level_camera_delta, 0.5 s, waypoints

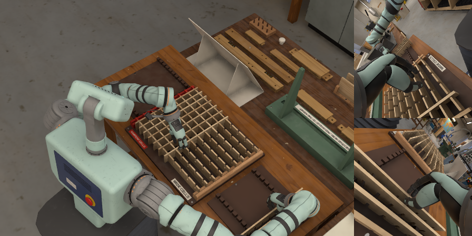R 355 1537 783, 0 100 0, -60 0 80, 12, tips 13 27 104, 18 52 105, 4 52 105. L -2 1434 1007, 0 100 0, -61 0 80, 20, tips 12 -23 104, 18 -56 105, 3 -55 106. Base. Camera 1585, 0 78 62, 100 0 0

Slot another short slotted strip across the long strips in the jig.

R500509500500500500488t500503501i500490500m500490500 L500500500500500500501t500500500i500500500m500500500 B500500500
